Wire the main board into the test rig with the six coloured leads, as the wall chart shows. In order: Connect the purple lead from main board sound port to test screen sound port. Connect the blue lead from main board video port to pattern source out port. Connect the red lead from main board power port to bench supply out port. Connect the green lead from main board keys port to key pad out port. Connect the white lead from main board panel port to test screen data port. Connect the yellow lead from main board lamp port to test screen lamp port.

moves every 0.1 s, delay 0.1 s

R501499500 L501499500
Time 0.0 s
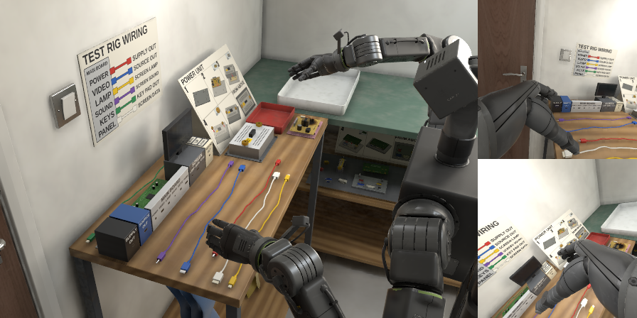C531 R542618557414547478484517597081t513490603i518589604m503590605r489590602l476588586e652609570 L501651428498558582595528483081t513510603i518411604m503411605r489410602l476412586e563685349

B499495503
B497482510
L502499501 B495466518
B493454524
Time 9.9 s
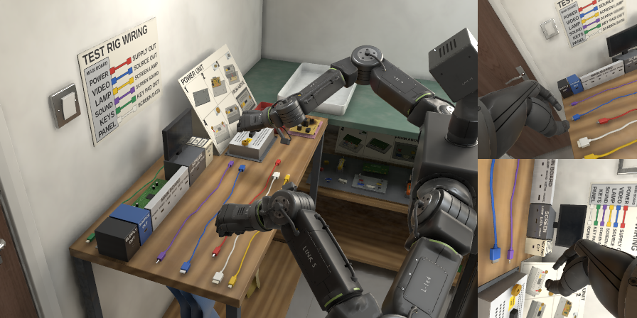C531 R507675578484564575401493485014t513519604i513554605m505537562r492534555l482533550e597623586 L494668449482593532594526480014t513481604i514446605m505464562r491466555l482467550e556662370

R491517504500511500500t500502500i499502500m500499500r500499500l500500501 L469521524474499504500t500498500i499498500m500500501r501500500l500500501e457505544
R492517504500511500500m500499500r499500500 L469521524473499504500e459489542
R492517504501511500500m500500501r500500501 L469522524473498504500r500500501l500500501e462475538
R491517504501511500500i500504501 L468522523473498505500e464463538
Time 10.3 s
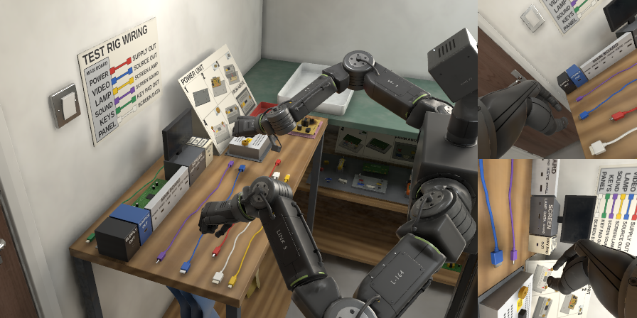C531 R504681580493564576400493497011t513522604i513555605m505536562r491533555l482533550e591626583 L484675456478597505594522474011t513477604i513444605m505464563r492466555l482467550e543661383

R491516504500510500500 L468522522473498505500e467459539
R491517504500510500500 L468522521473498505500e469460545
R491516504500511501500 L467522520473498504500e472465550
R491517504500511501500 L467523520474498504500e475470555
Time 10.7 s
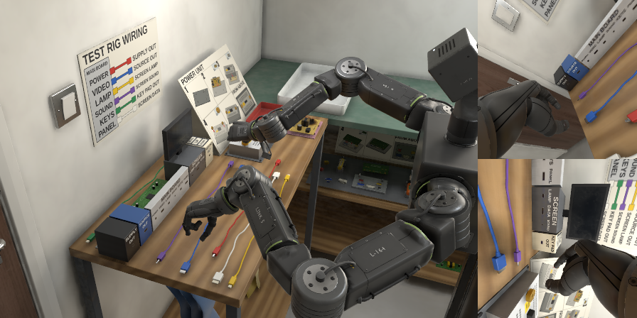C531 R501686581502564577401494508014t512521604i513558606m505536563r492534556l482533550e585630578 L473683462475594477594518470013t513479604i513443605m505464563r492466556l482467550e533649396

R491517504500511501500 L467523520474499504500e477477561
R491517504500510500500 L468523521474499505500
R491517504500511500500 L468524521473499505500
R492515503501510500500 L470523520475499504500
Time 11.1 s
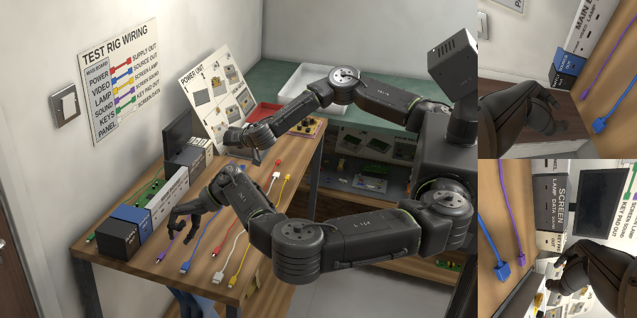C531 R498692582511564576402493520014t512521604i513558606m505536563r492534556l482533550e580635573 L462690467472583451594512467013t513479604i513443605m505464563r492466556l482467550e527644414

R493514502501509500500 L474521518478499504500
R494510502501507501500 L480516514483499503500
R496507501500505501500 L487511511488500503500
R498504501 L492507507493500502500
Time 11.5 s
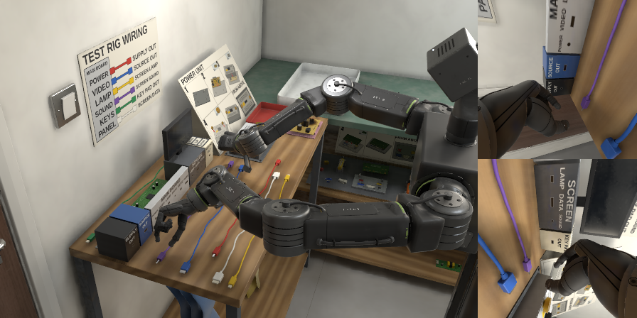C531 R496696583518564575404493528014t512521604i513558606m505536563r492534556l482533550e576639569 L454695471471569434594508467013t513479604i513443605m505464563r492466556l482467550e526647427

L496504504496500501500
L498502502
Le500478515
Re499501498 Le501474515
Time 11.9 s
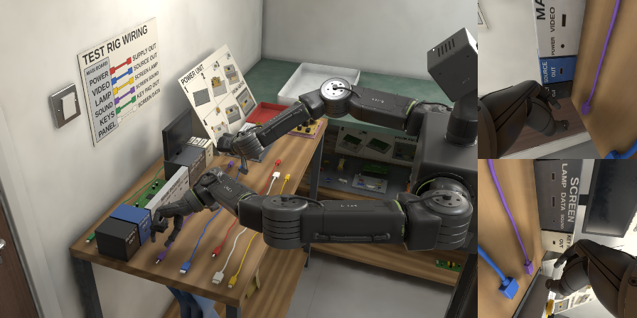C531 R495697584519564574405493531014t512521604i513558606m505536563r492534556l482533550e575640567 L452697473470564430594507466013t513479604i513443605m505464563r492466556l482467550e526648434

hold
hold
L502499499500500500500
hold
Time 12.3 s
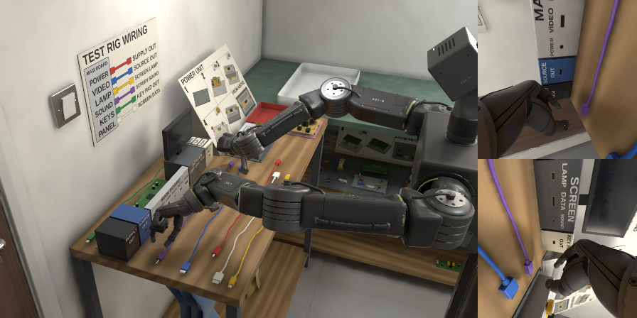C531 R495697584519564574405493531014t512521604i513558606m505536563r492534556l482533550e575640567 L452697473470564430594507466013t513479604i513443605m505464563r492466556l482467550e526641436

hold
hold
R501504499500503500500 L501504499500501500500
R501510499500505500500 L502510499500502500500
R501519498500507499500 L502518498500503500500
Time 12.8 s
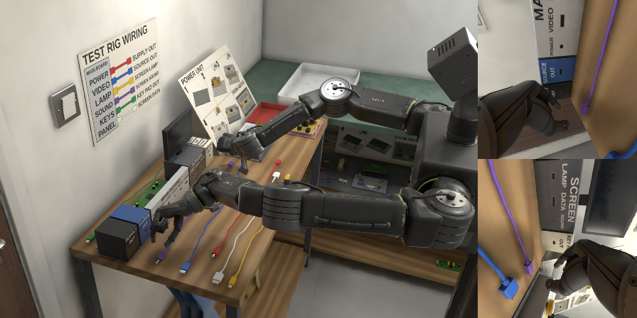C531 R495698583520564574406493532014t512521604i513558606m505536563r492534556l482533550e575641566 L452698473469564430594507466013t513479604i513443605m505464563r492466556l482467550e526642436

R501524498500507499500 L502523498
R501525498 L502524498500502500500
R502522499 L502522499
R502517500 L502517499
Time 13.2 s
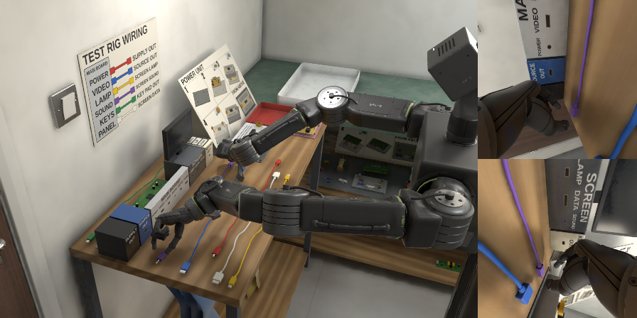C531 R495705583526564573408494538014t512521604i513558606m505536563r492534556l482533550e573647562 L452705472468564430593507463013t513479604i513443605m505464563r492466556l482467550e526646436

R502511500 L501512500
R501507500 L501506500
L501503500
R501501500
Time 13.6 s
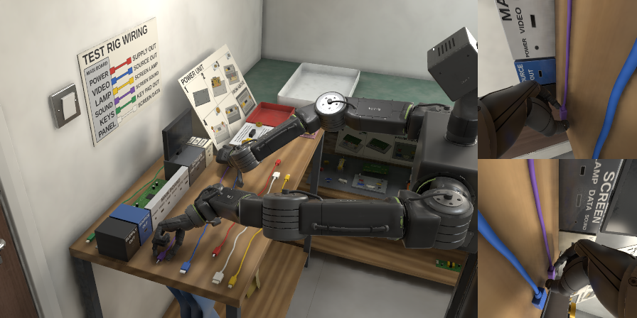C531 R495709583526564572408494539014t512521604i513558606m505536563r492534556l482533550e572649561 L452709472467564430593507463013t512479604i513443605m505464563r492466556l482467550e526648437

L501501499
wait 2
Lt502500500
Rt502501501
Rt502503501i500496500 Lt502497500i500502500
Rt501505500i500494500 Lt501496500i500504500
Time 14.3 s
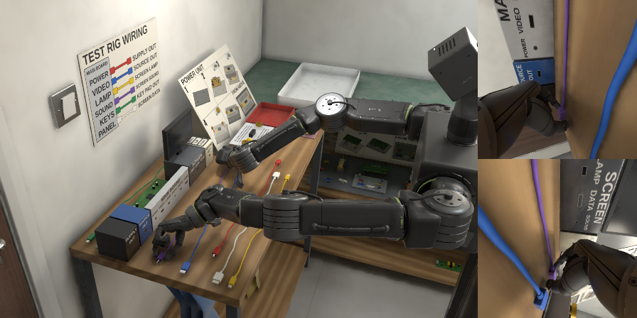C531 R495709583526564572408494539013t511521605i513557606m505536563r492534556l482533550e572650561 L452709472468564430593507463013t511479604i513443605m505464563r492466556l482467550e526648437

Rt501507500i500494500 Li500504500
Rt501507500i500494500 Lt501496500i500504500
Rt502506500i501494500 Lt502496500i501504500
Rt502507500i501493500 L501499499t502496500i500504500
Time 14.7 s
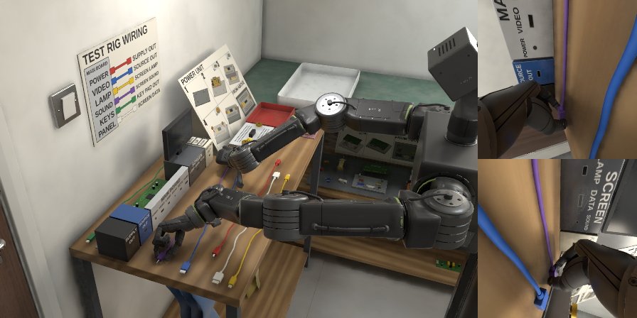C531 R495709583526564572408494539004t511527605i513551606m505536563r492534556l482533550e572650561 L452709472468564430593507463007t511475604i513448605m505464563r492466556l482467550e526648437

Rt502505499i501496499 Lt502496500i500505500
Rt502509497i501492497m500500498r500500498l500500499 Lt502496500i500505500
Rt503512495i502489495m500500497l501500498 Lt502498500i501502500
Rt502507497i501493497r500500497 Lt502494498i501506498m500500498r500500499l500500499
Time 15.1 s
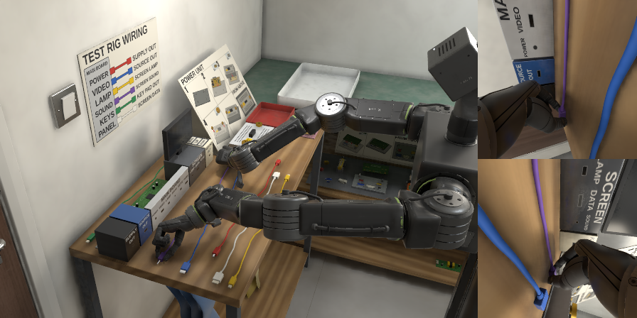C531 R495709583526564572408494539002t511528605i513549606m505537561r492534554l482533550e572650561 L452709472468564430593507463004t511473605i513450606m505464563r492466556l482467550e526648437

Rt502507498m500500497l501500498 Lt502491497i501508496m500500497r500500497l501500498
Rm500500497r500500498l500500498 Lt502494498i501505498
Rr500500498l500500498 Lt502493498i501506498m500500497l501500498
Lm500500497r500500498l500500498
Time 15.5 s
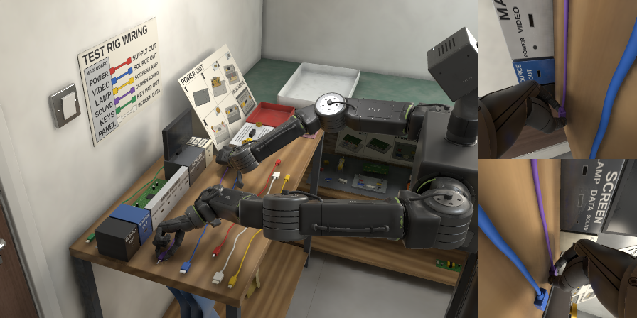C531 R495709583526564573408494539002t511528605i513549605m505537558r492533552l482533547e572650561 L452709472468564430593507463003t511473604i514451605m505464560r492466553l483467548e526648437

Rm500500498r500501498l500501498 Lr500500498l500500498
hold
Lm500500498r500499498l500499499
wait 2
R502495500 L501495500500501500500
R502489500500498500500e499491502 L501489500500502500500
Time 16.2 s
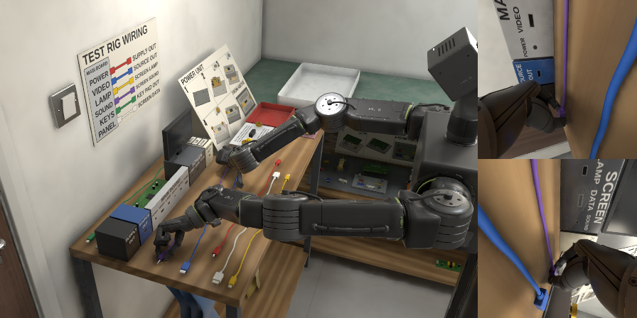C531 R495709583526564573408494539002t511528605i513549605m505537556r492534550l482534545e572650561 L452709472468564430593507463003t511473604i513451605m505463556r492465550l482466546e526648437

R502480499500495500500 L502480501500505500500e498486493
R502472498500492500500 L504472503500508500500e498480487
R501469496500486500500 L506469509500514500500e499477485
R500470494500481500500 L509470516500519500500e499477484
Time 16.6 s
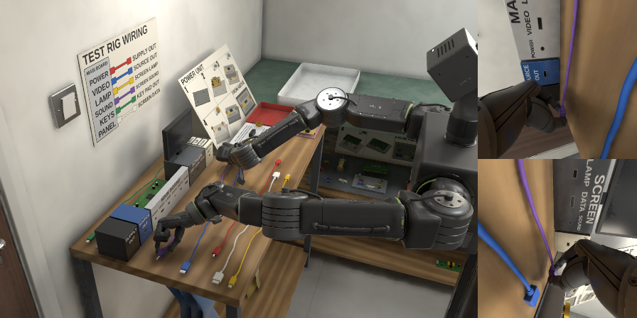C531 R495705583523564574406494535002t512528605i514549605m505537556r492534550l482534545e573645564 L452705473465564432591507459003t512473604i513451605m505463556r492465550l482466546e526645434

R499475493500477500500 L511475523500523500500
R499479492500475500500t501509498i501492498r500501499 L512479526499524500500t501492498i501507498l500500499
R499483491500474499500t501510497i501491497m500501499l500501499 L512482527499525500500t501490498i501509498m500499499r500499499l500499498
R499485491500474499500t501511497i501489497m500501498r499501498 L513485528499525499500t501489497i502510497m500499498r500499498
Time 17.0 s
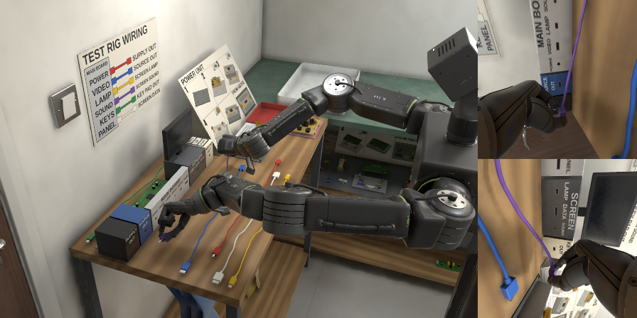C531 R494696581504563577401494510002t512528605i513550606m505537556r492535550l482534545e580636573 L455696480449563442578506438003t512472604i513451605m505463556r492465550l482466545e526637428

R498487491500474499500t502512496i502488496l500501498 L513487528500525499500t501488497i502512496
R498488491500474500500t502513496i502487495m500500498 L513488528500525499500t501487496i502513495m500500498r499499498l500500499
R498489491499474500500i502486495r500501499 L513489528500526500500i502513495
R498490491499474500500r500501499e517492515 L512490528500526500500e501492494
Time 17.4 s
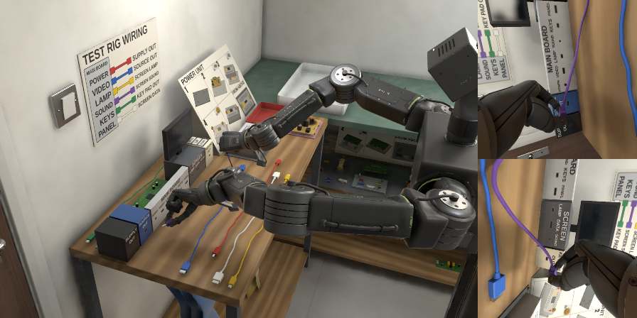C531 R492692578483563576402495482002t511529605i513549606m505538554r491535548l482535543e586632579 L458692489436564457559505419002t511472604i513451606m505462554r491464548l482465544e526634424

R498492492500474499500t502514495 L512491528500526500500t502487496
R498493492500474499500 L512492528500525500500
R498495493500474499500 L512495527500525500500
R497495492500474500500 L511496527500525500500
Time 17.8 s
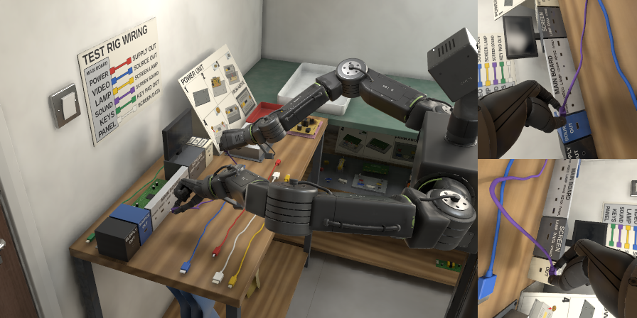C531 R491689575463564568411496456002t511529605i513549606m505538553r491536547l482535543e591630584 L461689499426563476534505406002t510472604i515452606m505463553r491464547l481465543e526632423

R498498493500474500500 L510498526500526499500
R498500493500474500500 L510499526500526499500t504487496l500499499
R498502493500474499500 L510502526500526499500
R497503493500474499500 L510504526500526500500
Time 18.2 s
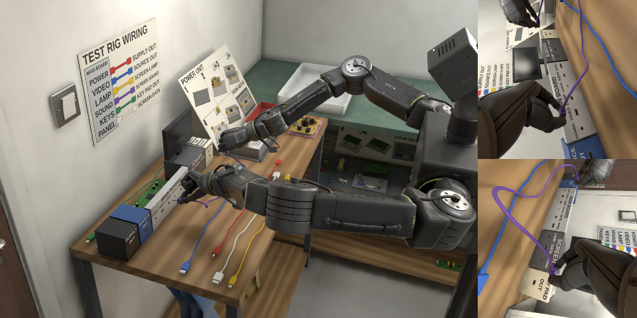C531 R489689572446564555426496433002t511529604i513549606m505538553r491536547l482535543e594629586 L464689508423564497508504400002t511472604i515452606m505463553r491464547l481465543e527631424

R497504493500474499500 L510505526499526500500
R497505494499475500500 L509505525500525500500
R498505494499477500500 L509504522500522500500
R499504496500481500500 L507504518500519500500
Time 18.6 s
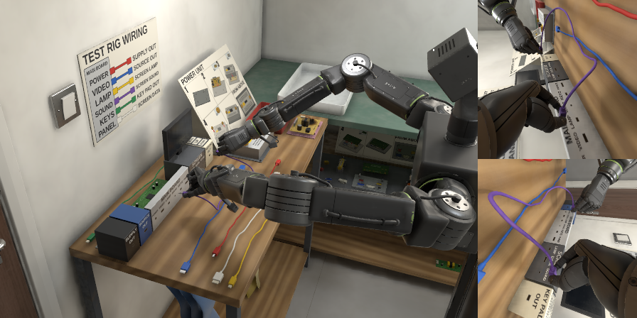C531 R487690570433564538448497415002t511529604i513549606m505538553r491536547l482535543e593627584 L467691517425564517480503402002t511472604i515452606m505463553r491464547l481464542e527629429

R499503496500486500500 L506503513500514500500t504488497i500511496
R500502497500490500500t502509497i502490496 L504502509500510500500t504492498i500507498
R500501498500494499500t501506499i501493498 Lt504494498i500505498m500500501r500500501l501501501
Rm500500501r500499501l500500501 L502500502500503499500t503493498r500501502l501501502
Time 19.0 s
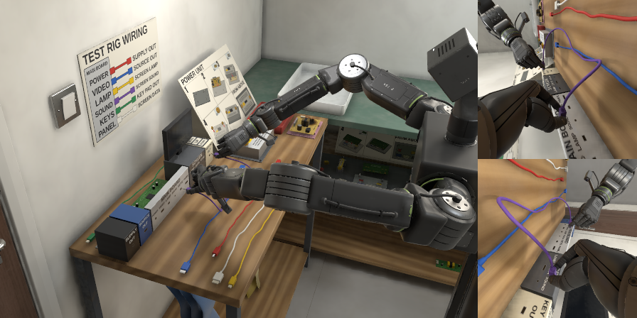C531 R486692569429564528461496408002t511528604i513549606m505538553r491536547l482535543e591627583 L468692522428564528466503406003t512472605i513452606m505463553r491464547l481464542e527628433

Ri501494498m500500502 Lt501493498m500500502
Rt502508498r500499502l501499502 L502499500
hold
hold
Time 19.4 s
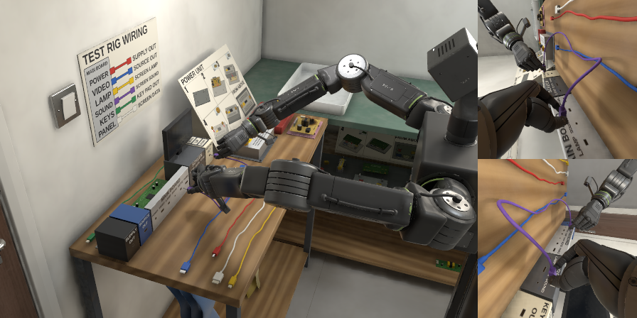C531 R486692568428565526463497407003t511528605i513549606m505537555r491535548l482535544e590627582 L468692523430565530464504407003t513472605i514451605m505463555r491465549l482465544e527627434

hold
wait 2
L502499499
R501499498 L502499498
L502498498500500501500
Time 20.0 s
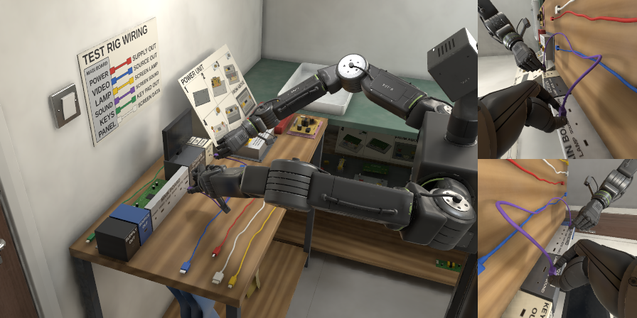C531 R486692568428565526463497407003t511528605i513549606m505538555r491535549l482534545e590627582 L469692523430565530464503407003t513472605i514451605m505463555r491465549l482465544e527627435

hold
hold
hold
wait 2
Lt500493498
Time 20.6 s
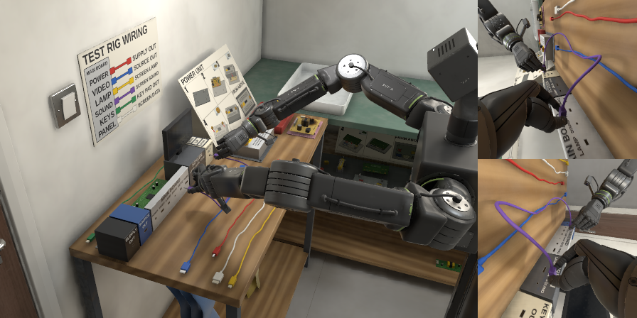C531 R486692568428565526463497407003t511528605i513549606m505538555r491535549l482534545e590627582 L469692522429564530464503407003t513472605i514451605m505463555r491465549l482465544e527627434

hold
hold
hold
R499506500 L498506501
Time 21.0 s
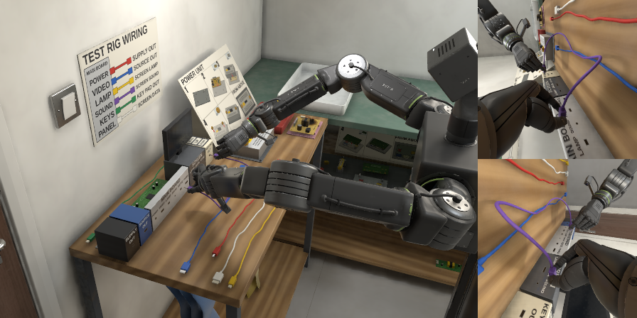C531 R486692568428565526463497407003t511528605i513549606m505538555r491535549l482534545e590627582 L469692522429564530464503407003t512472604i514451605m505463555r491465549l482465544e527627434

R497512502 L495512503
R494520503 L491519505499500500500
R491522504 L489522506
R490521504 L487520506
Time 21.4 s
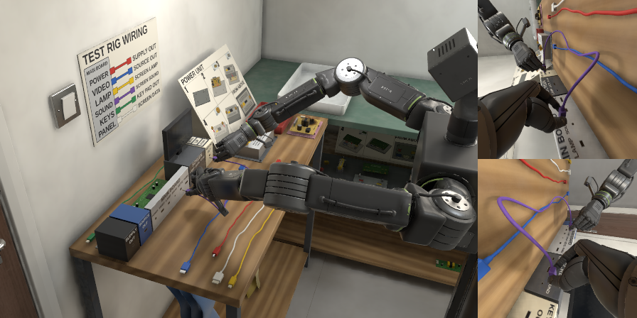C531 R485696569429565526463497407003t511528605i513549606m505538555r491535549l482534545e589629582 L467696523430565529464503407003t511472604i514451605m505463555r491465549l482465544e527630436

R489517504 L488517506
R491511503 L490510504
R493506502 L493506503
Re494510496 L496502502
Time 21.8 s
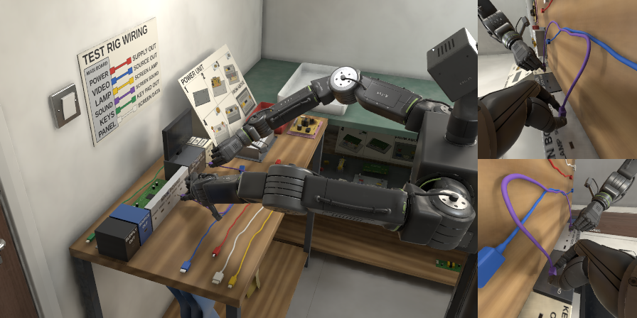C531 R481702570429565526463497407003t511528605i513549606m505538555r491535549l482534545e585636579 L462701526430565529464502407003t511472604i514451605m505463555r491465549l482465544e527636443

R498500500 Le500507507
hold
L501499499
hold
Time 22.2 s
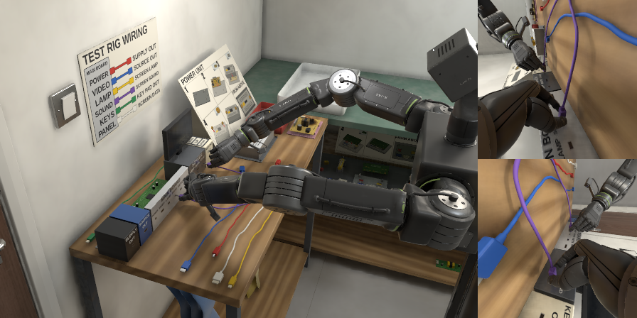C531 R480702570428565526463497407003t512528605i513549606m505538555r491535549l482534545e585637579 L462701526429565529464502407003t511472604i514451605m505463555r491465549l482465544e527637443

hold
hold
Rt502509497i501492497m500500501 Lt502492498i501508498
R501499500t502512496i502488496m500499500r500500499l500500499 L501500498499501499500t502488497i502512496
R501499501t502513496m500500499r500501498l500501499 L501501498t502488496m500500499r500499499l500500499
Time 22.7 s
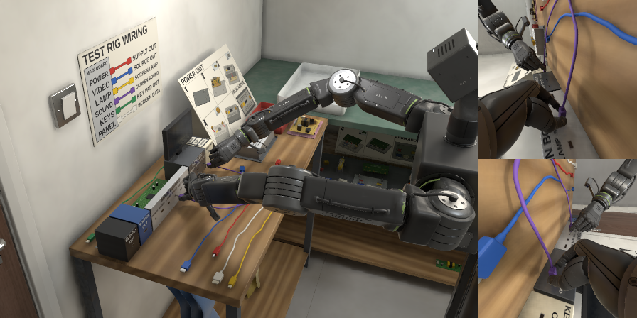C531 R480702570428565526463497407003t512528605i513549606m505538555r491535549l482534545e585637579 L462701526429565529464502407003t512472604i514451606m505463555r491465549l482465544e527637443

R500499501i502487496m500500498 L500501498i502513495m500500498r500499498
R499499501l500501499 L499500499500500499500t502488496
R498499501 L498499500
R498499500 L498499500
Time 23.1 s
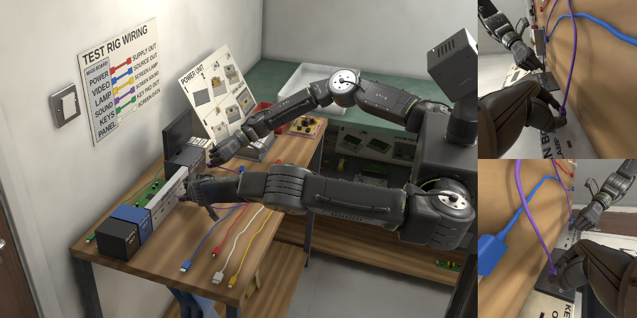C531 R480702571428565526463497407002t512528605i513549606m505537554r491536548l482535544e584638578 L461702526430566529463502407002t512472604i514452605m505463553r491464547l481465543e528637445

R498499500 L498499500499500500500
R497499500 L497499500
R496499501501501500500 L496498501498500501500
R495499502502501499500 L495499501
